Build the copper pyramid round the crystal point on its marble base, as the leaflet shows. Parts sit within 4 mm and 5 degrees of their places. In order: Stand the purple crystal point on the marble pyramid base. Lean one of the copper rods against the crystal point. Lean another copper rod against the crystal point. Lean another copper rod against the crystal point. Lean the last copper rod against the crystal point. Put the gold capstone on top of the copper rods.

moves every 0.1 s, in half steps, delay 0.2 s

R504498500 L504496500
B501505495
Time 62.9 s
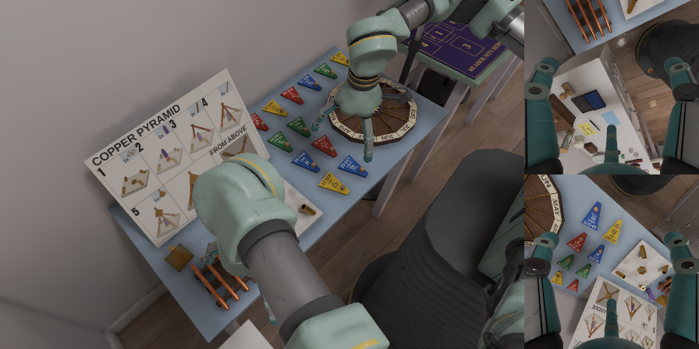C557 R545659379500600500435500424142t500418647i571541647m429541647e602605421 L493638293500600500565500576142t500582647i571459647m429459647e531570234

B504516484
B508531470
B511540461
B511541461
B508533470
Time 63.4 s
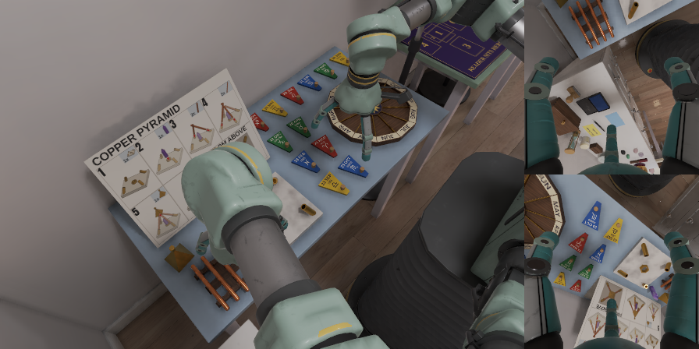C557 R543659380500600500430500429142t500418647i571541647m429541647e601605417 L485637298500600500570500571142t500582647i571459647m429459647e518570236

B504518484
hold
hold
hold
hold
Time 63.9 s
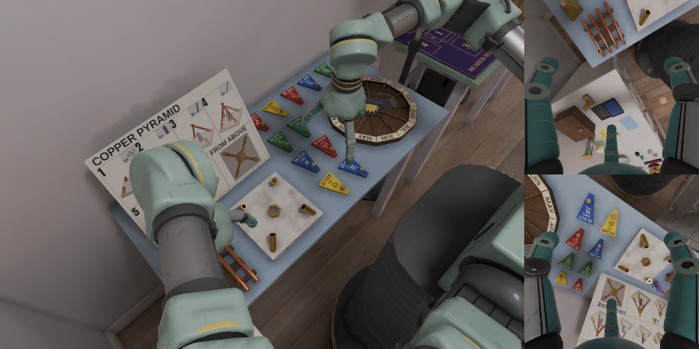C557 R539659379500600500426500433142t500418647i571541647m429541647e601605414 L477637301500600500574500567142t500582647i571459647m429459647e508569237

hold
L493504493
hold
hold
R508496503
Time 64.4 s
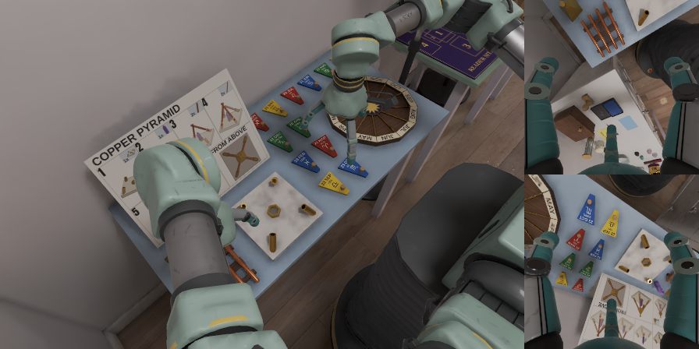C557 R538659378501600500426500433142t500418647i571541647m429541647e600605413 L476638300501600500574499567142t500582647i571459647m429459647e507570237

hold
hold
hold
R521498512 L495486494506494505500t500492500i493504500m507504500
R544498526 L487474489511488509500t500488500i489506500m511506500
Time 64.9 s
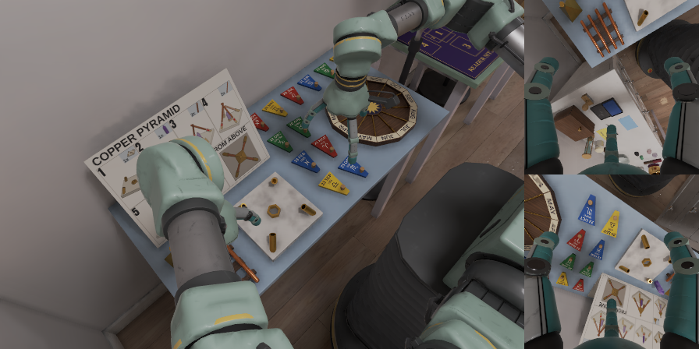C557 R539659379500600500426500433142t500418647i571541647m429541647e600605413 L477638300500600500574500567142t500582647i571459647m429459647e507570237

R571496542 L475458482519478512500t500489500i490506500m510506500
R588496554 L468450475523474514500t500491500i491505500m509505500
R601496563 L461444468527468514500t500494500i490506500m510506500
R610498570 L457442462529466515500t500495500i490506500m510506500
R618498573 L458444456531464513500t500495500i491505500m509506500
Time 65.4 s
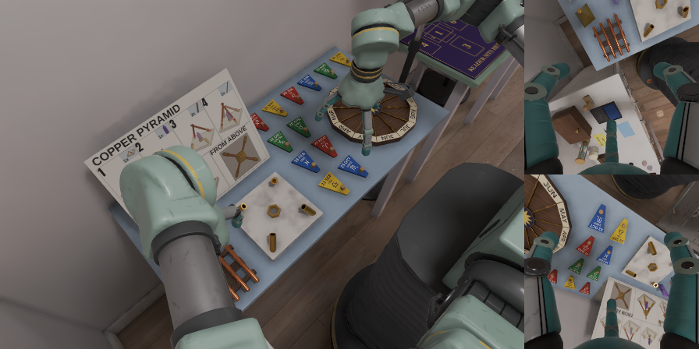C557 R551659387500600500426500433142t500418647i571541647m429541647e613605421 L471631297492599512564496576115t500566647i556468647m444468647e510572228

R622498575 L458446452533462511500t500493500i490506500m510506500
R622498575 L460450450533462509500t500492500i490506500m510506500
R622498575 L460454448534462507500t500492500i490506500m510505500
R618498574 L460460446534464505500t500492500i490506500m510506500
R614498572 L461466444534464503500t500491500i496502500m504502500
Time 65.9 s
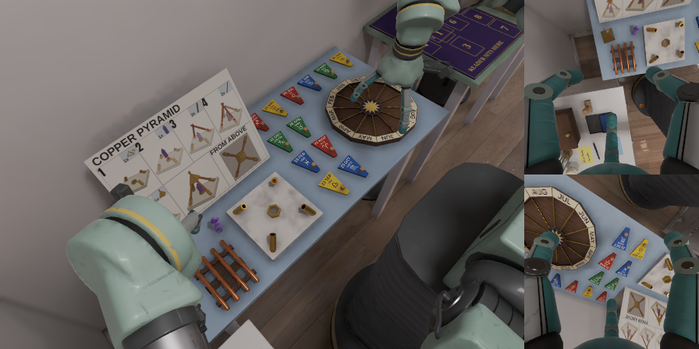C557 R575659402500600500426500433142t500418647i571541647m429541647e640606429 L462620288480593531543480588085t500556647i541476647m459476647e514580214

R603498565 L463472445534464501500t500491500i495503500m505503500
R589498556 L465478445532464499500t500489500i496502500m504502500
R573498542 L465484445532464497500t500498499i496502499m504502499
R555498533 L464490447535464495500t500490498i485509496m515509496
R532498519 L464498449535464493500t500498500i499501500m501501500
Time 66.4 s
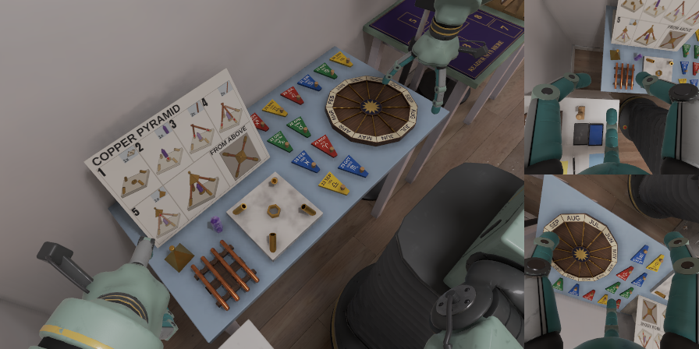C557 R595659414500600500426500433142t500418647i571541647m429541647e664608428 L453615278470584546520459589064t500543647i534481647m466481647e516591203

R517498510 L464506453535466489500t500490498i490506497m510505497
L466514457535468487500t500499501i506496502m494496502
L465520463535468485500
L465528469534470481500m493496502
L466534477534470479500
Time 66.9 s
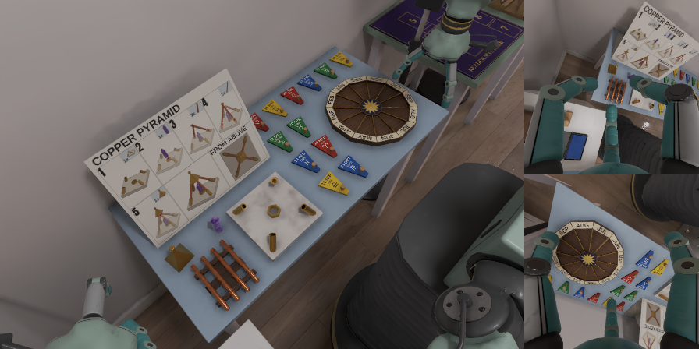C557 R599658417500600500426500433142t500418647i571541647m429541647e668609428 L445616269464573558496437577054t500537646i529483646m471483646e517604197

L465542485532472475500
L466548495532472475500
L467554507531474471500
L468560517531476469500
L471566534529480464500
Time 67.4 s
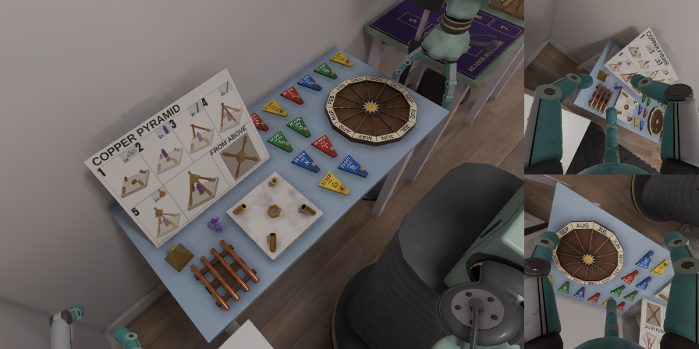C557 R599658417500600500426500433142t500418647i571541647m429541647e668609428 L437625266463565567470424558059t500538647i532481647m468481647e516612195

L472570546527480462500
L477574562524482460500
L481576575520484458500
L488578589516488455500
L493578602512490455500
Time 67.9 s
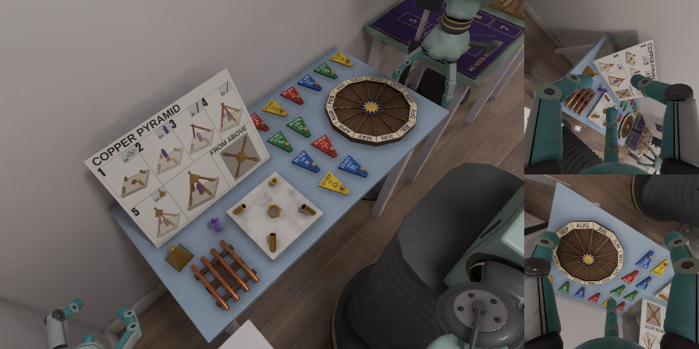C557 R599658417500600500426500433142t500418647i571541647m429541647e668609428 L431640276471561574443427538059t500538647i532481647m468481647e509618200

L500576612506490454500
L508574619502492454500
L517570624496494455500
L525566625492494457500
L533564625485494461500e439552599
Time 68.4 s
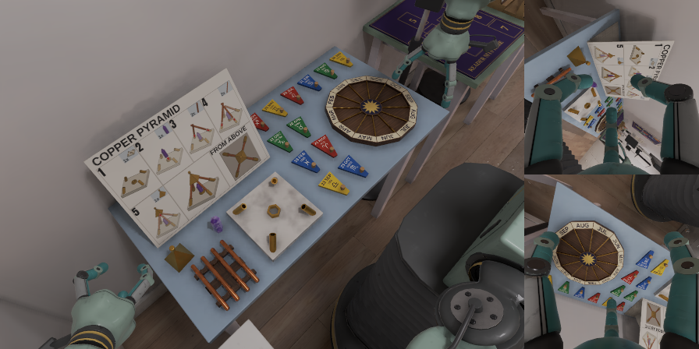C557 R599658417500600500426500433142t500418647i571541647m429541647e668609428 L431656298487565575420448530059t500538647i532481647m468481647e496630213

L539562624479494462500
L548560623473496466500
L554560619469494467500
L559558611464494471500
L559556602460492474500
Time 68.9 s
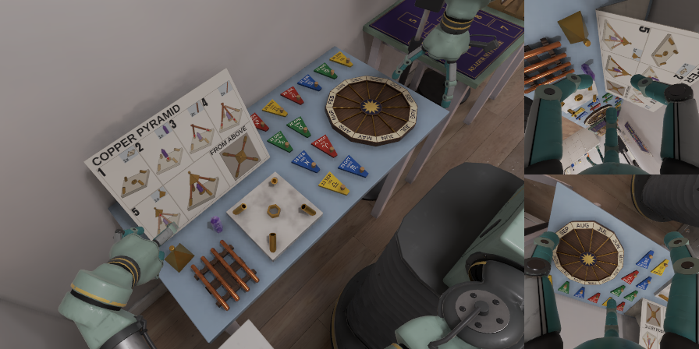C557 R599658417500600500426500433142t500418647i571541647m429541647e668609428 L440670323503576564408477533059t500538647i532481647m468481647e485639234

L559552587456490480500
L558548575453488486500
L553544561453486492500
L550540551452486498500
L543536540452484502500
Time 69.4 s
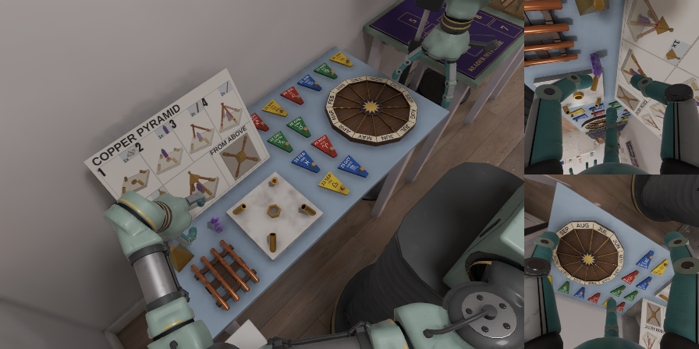C557 R599659417500600500426500433142t500418647i571541647m429541647e668609428 L451682340511591539404499529059t500538647i532481647m468481647e479640257

L537532531453484506500
L530524521459484510500
L523518512463486511500
L517510508471488512500
L512508503477492510500
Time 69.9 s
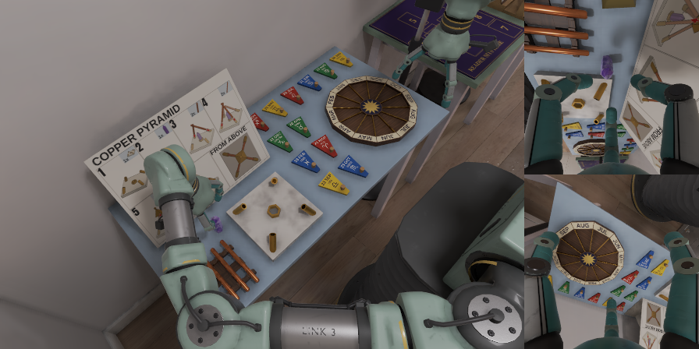C557 R599659417500600500426500433142t500418647i571541647m429541647e668609428 L458689346505599510402503518059t500538647i532481647m468481647e478637273

L508502501485494507500
hold
hold
L502498498
hold
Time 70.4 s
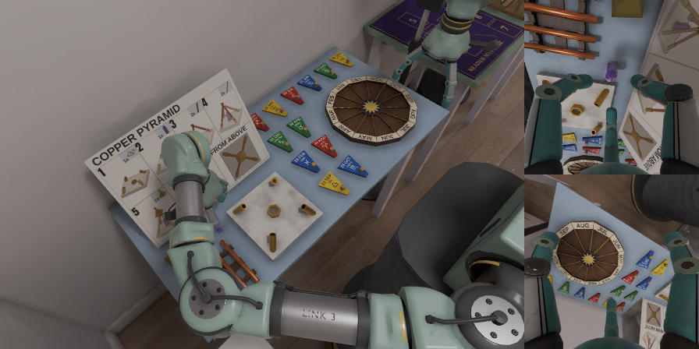C557 R599659417500600500426500433142t500418647i571541647m429541647e668609428 L459690346500600500401500513059t500538647i532481647m468481647e479635278

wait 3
R502496496 L502496498
hold
hold
R502496498
L502496498
hold
hold
L502510496500496500500t500495500i495503500m505503500
L502524496500490500500
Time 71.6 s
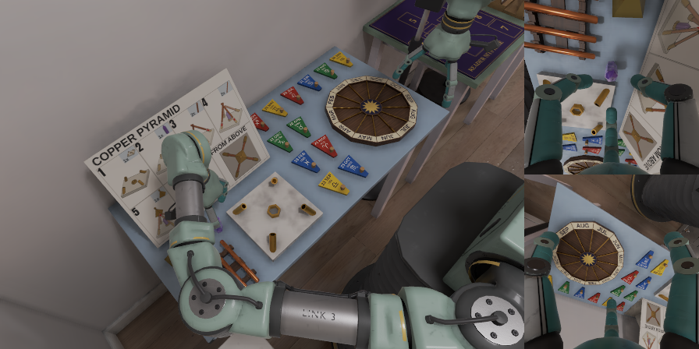C557 R599658417500600500426500433142t500418647i571541647m429541647e668609428 L460690346500600500401500513059t500538647i532481647m468481647e479635278

L504544496502486500500t500495500i495503500
L502558496502482502500t500498499i497502499m503502499
L502564498t500493498i492505497m508505497
L502562498500490502500t500497499i497502499m503502499
L502550498500496500500t500494499i492505498m507504498
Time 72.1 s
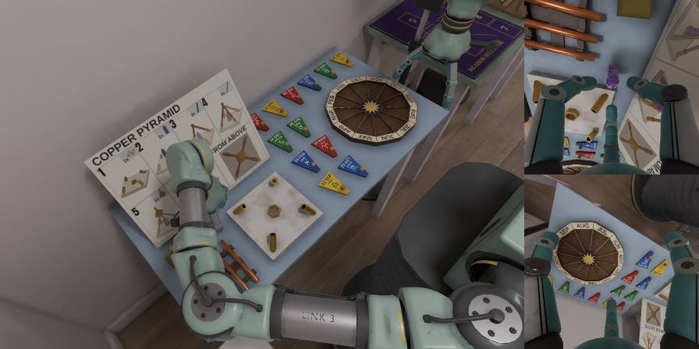C557 R599658417500600500426500433142t500418647i571541647m429541647e668609428 L460699346500600500400500504044t500531646i525485646m474485646e479640277

L502538498t500502501i503498501m497498501
L502520498t500502501
Lm496498502
hold
L502498498
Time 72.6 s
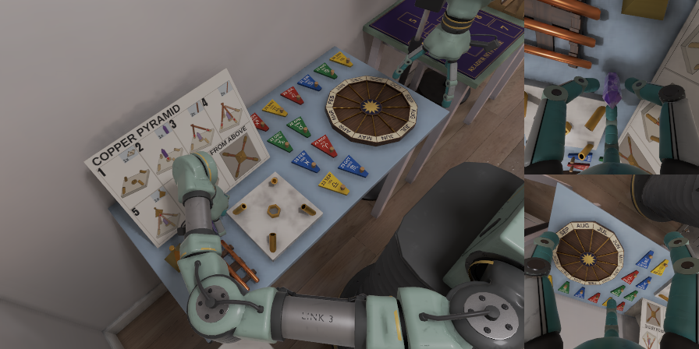C557 R599658417500600500426500433142t500418647i571541647m429541647e668609428 L460706346500600500400500503043t500530646i525485646m475485646e480645278

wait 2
Lt500496501i497502501m505503500
hold
Lt500495500i496502500m505503500
Lt500494500i495503500m505503500
Lt500494500i495503500m505503500
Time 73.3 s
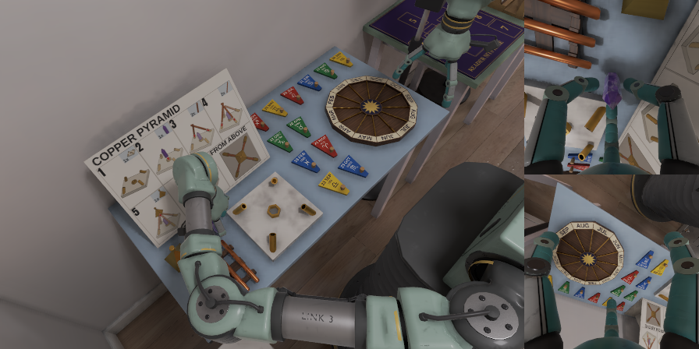C557 R599658417500600500426500433142t500418647i571541647m429541647e668609428 L460706346500600500400500503036t500526647i523487647m478488647e480645278

Lt500494500i495503500m505503500
Lt500494500i495503500m505503500
Lt500494500i495503500m505503500
Lt500499500i495503500m505503500
Lt500498499i498501499m502501499
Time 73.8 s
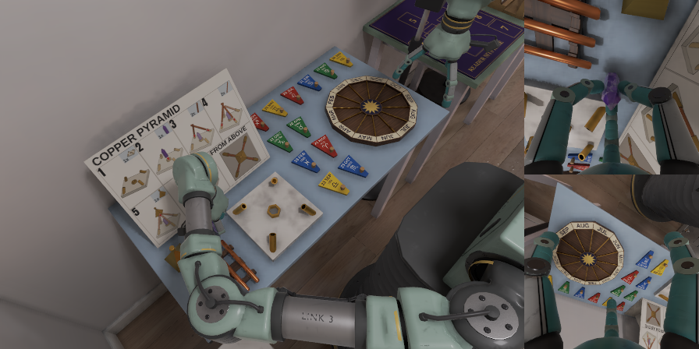C557 R599658417500600500426500433142t500418647i571541647m429541647e668609428 L460706346500600500400500503020t500517647i516490647m484491647e480645278

Lt500493496i493504496m508505495
Lt500487494i487507493m514508492
Lt500485492i483510490m518510489
Lt500486493m517510490
hold
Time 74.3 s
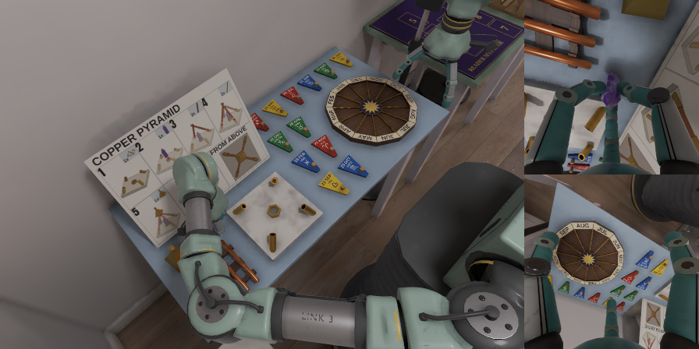C557 R599658417500600500426500433142t500418647i571541647m429541647e668609428 L460706346500600500400500503017t500516646i515491647m486492647e480645278

Lt500491496i489507494m512508493
hold
hold
L504482500t500490496
L508464501
L518442504500502500500
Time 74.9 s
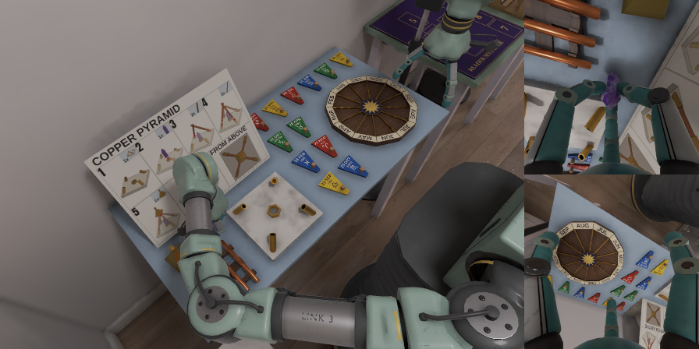C557 R599658417500600500426500433142t500418647i571541647m429541647e668609428 L460706346500600500400500503017t500516647i515491647m486492647e480645278

L532428505500504500500
L557420511500510500500t500489495i488507493
L581422517500514500500t500488494i486508492m514509492
L604434525500520500500t500487494i484509491m516510491
L618452528500524500500t500486493m517510490
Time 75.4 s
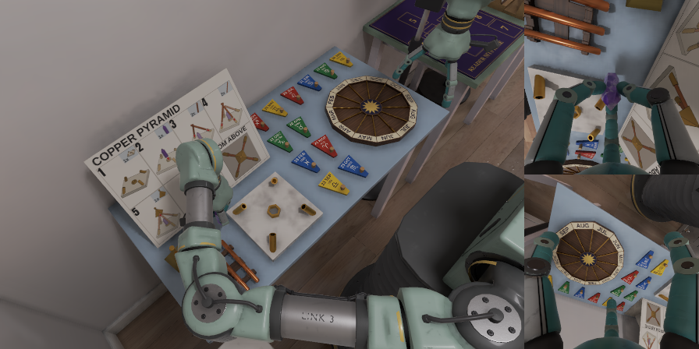C557 R599658417500600500426500433142t500418647i571541647m429541647e668609428 L467693348500600500400500507017t500516647i515491646m486492647e479638278

L622474531500526500500
L620492528500524500500
L604512523500522498500
L585524517500518498500
L557532511500512498500
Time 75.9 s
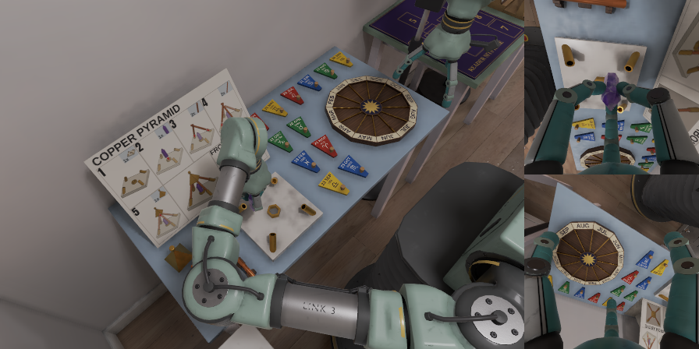C557 R599658417500600500426500433142t500418647i571541647m429541647e668609428 L491688353499600500403499523017t500516646i515491646m486492647e480636284

L534532505
L516526501
L506516501
hold
L500500498
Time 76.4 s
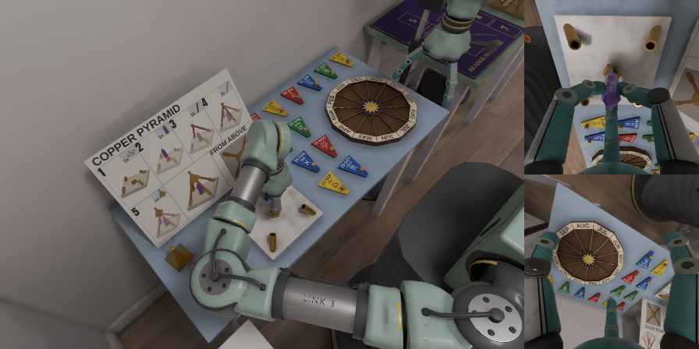C557 R599658417500600500426500433142t500418647i571541647m429541647e668609428 L498694355500600500404500528017t500516646i515491646m486492647e481641287

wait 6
L500498498
L498500498500502498500
L496504498
L496506498500502496500
L498506498
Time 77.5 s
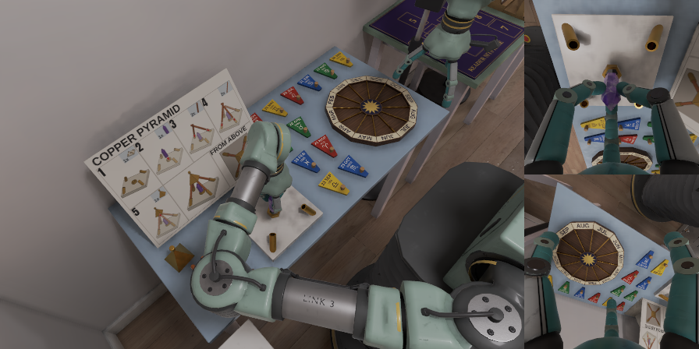C557 R599658417500600500426500433142t500418647i571541647m429541647e668609428 L498695355501600500404501529017t500516646i515491646m486492647e481641287

L498506498
L500506498
L500508498
L502508498
L502510498
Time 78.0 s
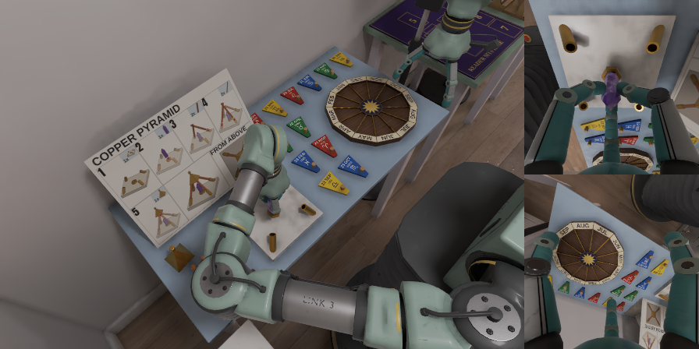C557 R599658417500600500426500433142t500418647i571541647m429541647e668609428 L497697355502600500404502529017t500516646i515491646m486492647e481642286

L502508498
L500508498
L500508498
L500508498
L502510498
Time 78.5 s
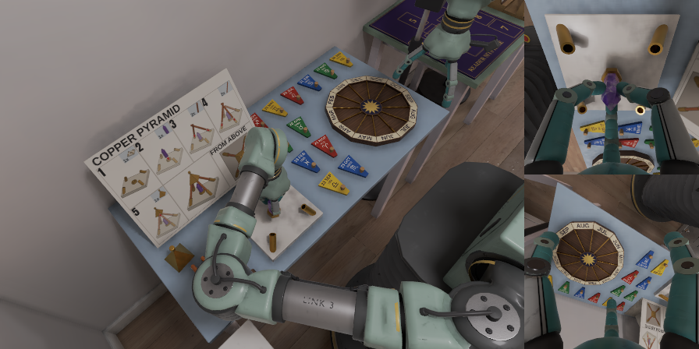C557 R599658417500600500426500433142t500418647i571541647m429541647e668609428 L498699355502600500404502529017t500516646i515491646m486492647e481644286

L502508498
L500506498
L500502498
Lt500487494i484510491m516511490
hold
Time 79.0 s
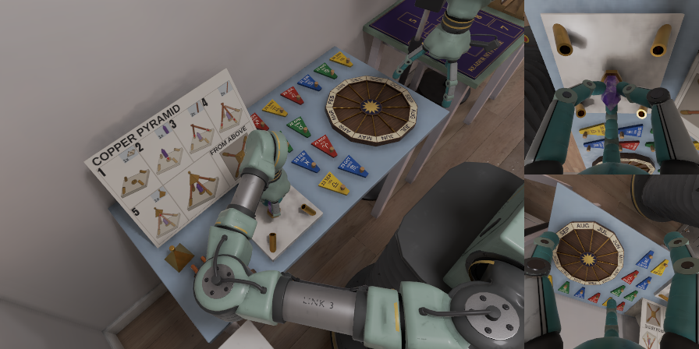C557 R599658417500600500426500433142t500418647i571541647m429541647e668609428 L498702355502600500404502529017t500516646i515491646m486492647e481645286

hold
Lt500493497i492505496m509506496
Lt500499500i500500501m501500500
Lt500501500i501499500m499499500
Lt500503500i502499500m498499500
Lt500504499i503498499m497498499
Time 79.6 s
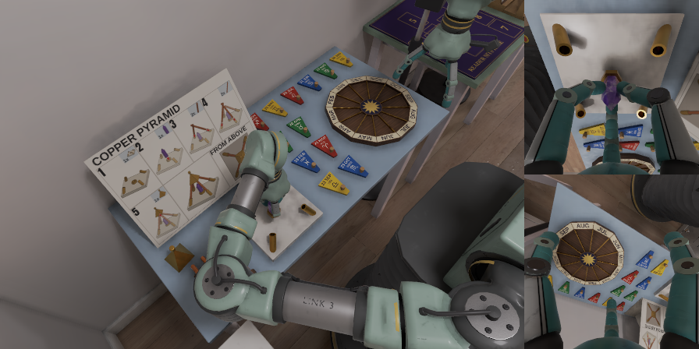C557 R599658417500600500426500433142t500418647i571541647m429541647e668609428 L498701355502600500404502529020t500517647i516490647m484491647e481645286

Lt500508499i507496499m493496499
Lt500512500i510495500m489494500
Lm491495500
Lm495497500
hold
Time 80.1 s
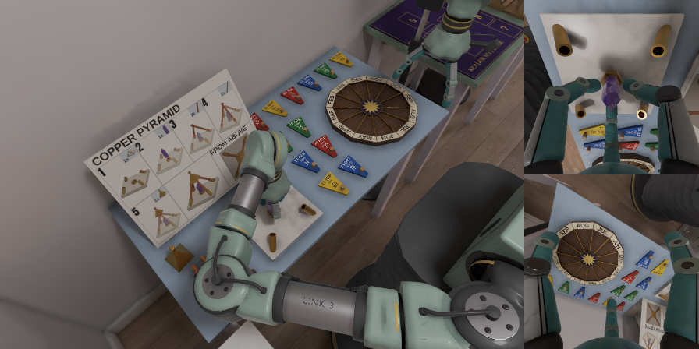C557 R599658417500600500426500433142t500418647i571541647m429541647e668609428 L498702355502600500404502529042t500530647i525486647m475486647e481645286

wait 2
L500492498
L500480496
L495462492
L487444483
L475432468500494500500
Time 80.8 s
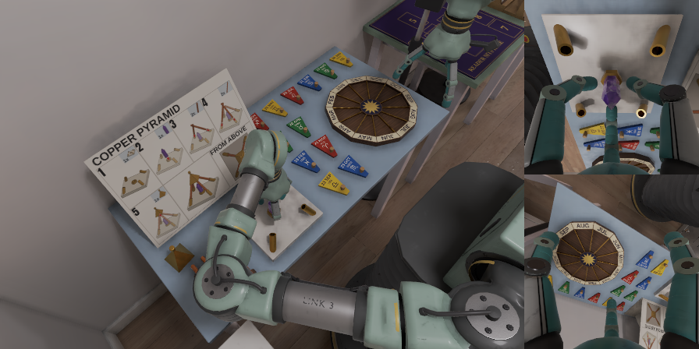C557 R599658417500600500426500433142t500418647i571541647m429541647e668609428 L497699355502600500404502529046t500531647i527485647m473485647e481644286

L460424448500484500500
L448430431500472500500
L439442418500460500500
L435458414500454500500
L435474414498452500500
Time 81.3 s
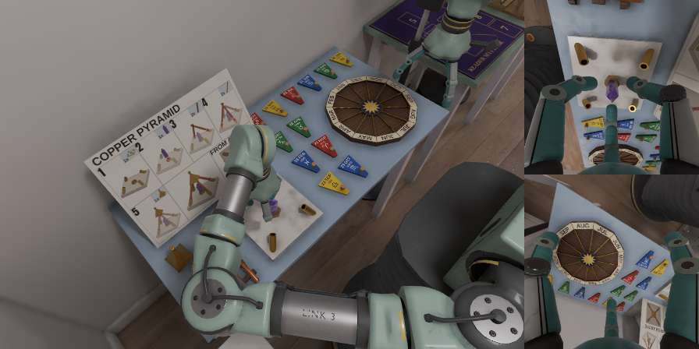C557 R599658417500600500426500433142t500418647i571541647m429541647e668609428 L489686345502600501402501517046t500531647i527485647m473485647e478635275

L435486416498452500500
L437498416498452500500
L437506418500452502500
L439514420500452502500
L440524423500452502500
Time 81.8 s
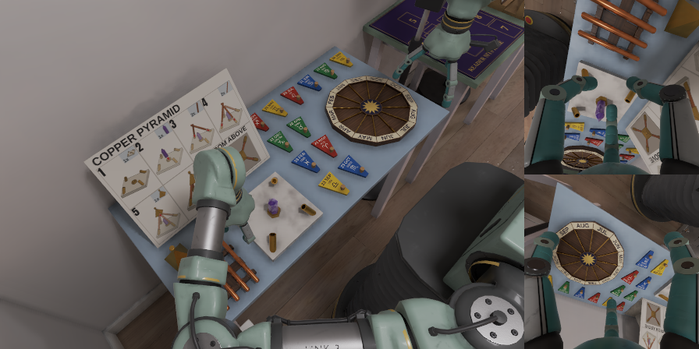C557 R599658417500600500426500433142t500418647i571541647m429541647e668609428 L476684328502600501401502483046t500531647i527485647m473485647e478634258

L444532425498452500500
L446540427498452500500
L448548431498454502500
L453554436500456502500
L460558446500460502500
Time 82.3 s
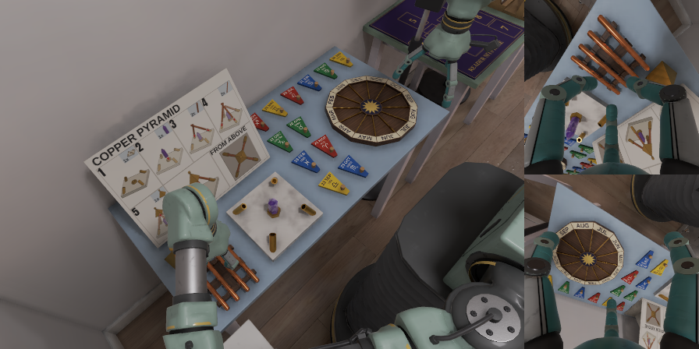C557 R599658417500600500426500433142t500418647i571541647m429541647e668609428 L464690313501600500413501452046t500531647i527485647m473485647e481637245

L471558459500466502500
L482556472500474502500
L491544483500484502500
L497526492
hold
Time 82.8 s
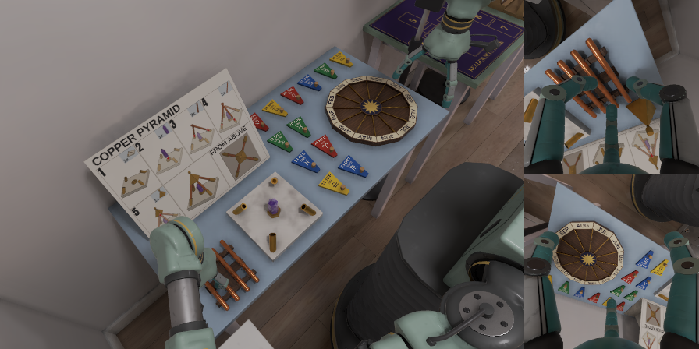C557 R599658417500600500426500433142t500418647i571541647m429541647e668609428 L457702305500600500426500433046t500531647i527485647m473485647e483642239

hold
L502496500500500500500
hold
L502498500
L502510500
L502524502
L504538502
L504544502
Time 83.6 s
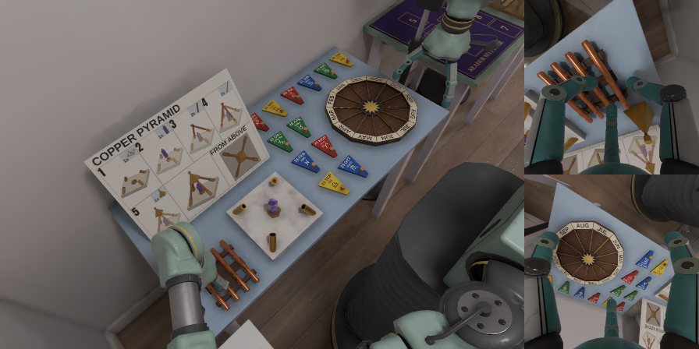C557 R599658417500600500426500433142t500418647i571541647m429541647e668609428 L457705305500600500427500432046t500531647i527485647m473485647e483643239

L502540502
L502532500
L502518500500500500500
hold
hold
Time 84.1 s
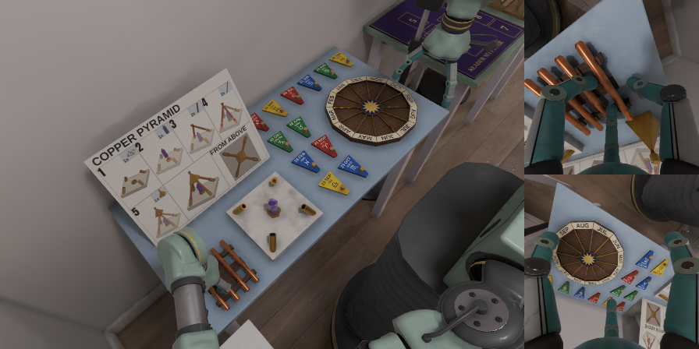C557 R599658417500600500426500433142t500418647i571541647m429541647e668609428 L457713306500600500427500432046t500531647i527485647m473485647e484646240

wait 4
L502496500
hold
hold
Lt500494502i494503500m506503500
Lt500490499
Lt500488498i494503500m506503500
Lt500487497
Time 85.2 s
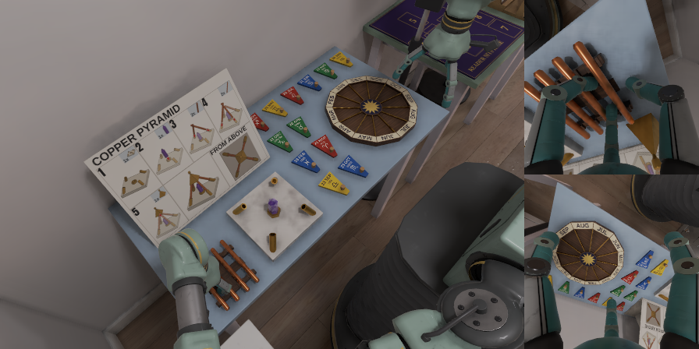C557 R599658417500600500426500433142t500418647i571541647m429541647e668609428 L457714306500600500427500432037t500526648i523487647m477486647e484646241

L502498500t500488497
Lt500489497i498502500m502502500
Lt500488496i498503499m502503500
Lt500490497i497504499m503504500
Lt500490498i497505498m503505499
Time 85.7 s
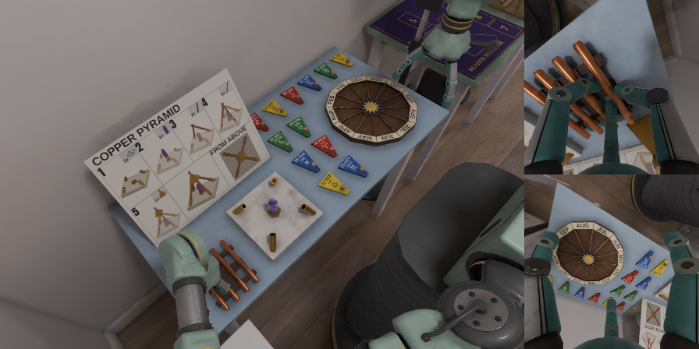C557 R599658417500600500426500433142t500418647i571541647m429541647e668609428 L457714306500600500427500432023t500511644i520487647m480487647e484646241

Li497507498m503507498
Lt500489496i496508497m503508497
Li496509496m502509497
Li496510496m501510497
hold
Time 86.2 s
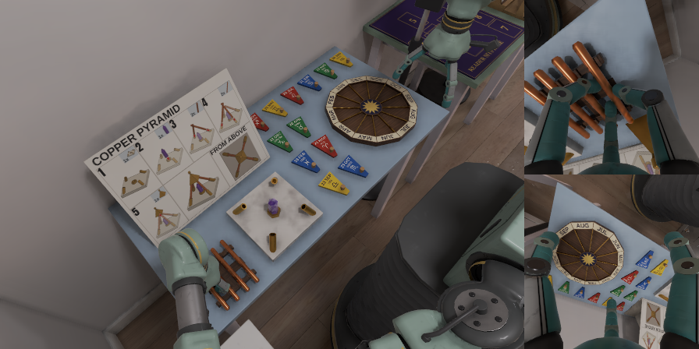C557 R599658417500600500426500433142t500418647i571541647m429541647e668609428 L457713306500600500427500432022t500510646i520487647m480487647e484646241

L504490500
L504474500
L510452505502502500500
L517428512506506501500
L530414521516514501500
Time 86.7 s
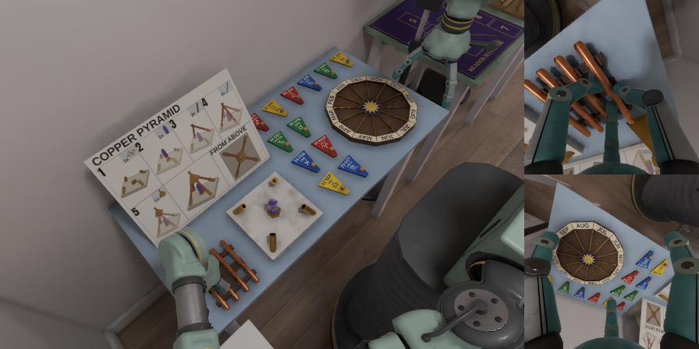C557 R599658417500600500426500433142t500418647i571541647m429541647e668609428 L457711306500600500427500432022t500511647i519489646m480489647e483645240

L542412530524522502500
L551422537532528505500
L555434541536530505500
L556446543538532503500
L556454545540532503500
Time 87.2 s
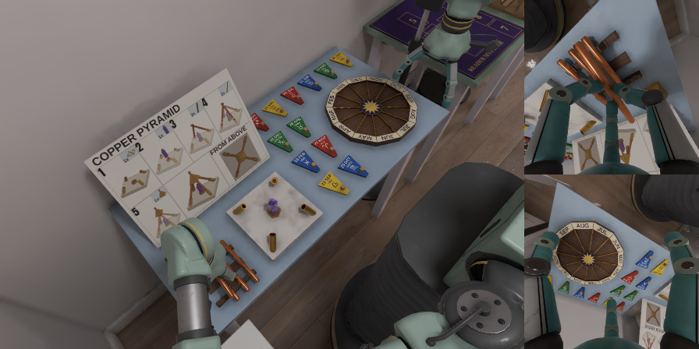C557 R599658417500600500426500433142t500418647i571541647m429541647e668609428 L465695312499599516417508444022t500511647i519489646m480489647e485641235

L556460545540532503500
L556466545540532503500
L556472547538532503500
L556476547538534503500
L556480549538534503500
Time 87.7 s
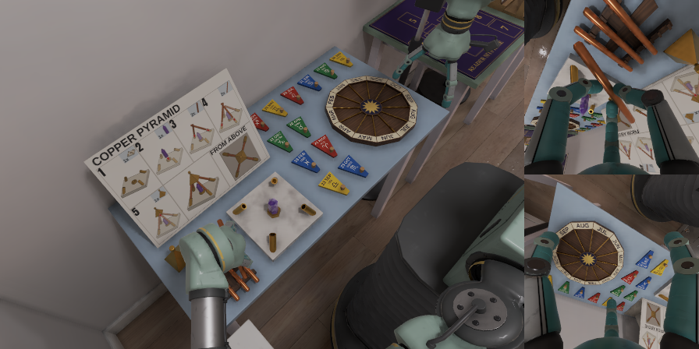C557 R599658417500600500426500433142t500418647i571541647m429541647e668609428 L476688322504591542407518468022t500511647i519489646m480489647e487640229

L554484549540534503500
L554490549540532503500
L552492549540532505500
L550496551540530505500
L548500552538530505500
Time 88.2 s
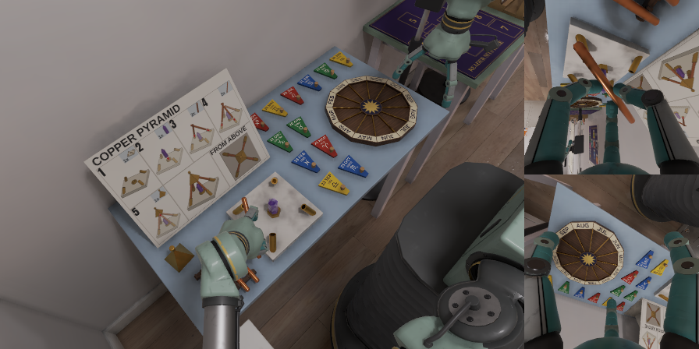C557 R599658417500600500426500433142t500418647i571541647m429541647e668609428 L487685333514577563402521496022t500511647i519489646m480489647e489642226

L544506550536530503500
L536510547532526503500
L529512541526522502500
L519514534518516502500
L514512523512510501500
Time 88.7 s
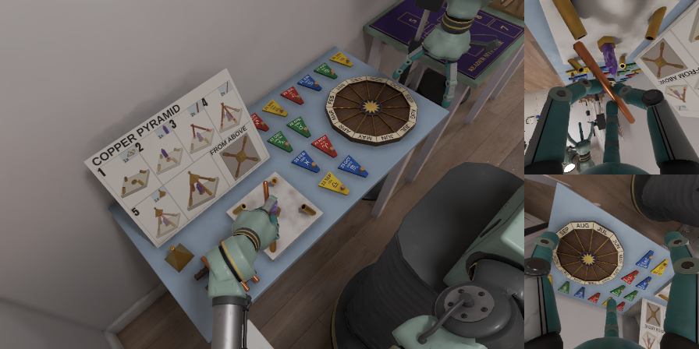C557 R599658417500600500426500433142t500418647i571541647m429541647e668609428 L496686344526561575403517520022t500511647i519489646m480489647e489649229

L507510511
L504506500
L502504496
hold
hold
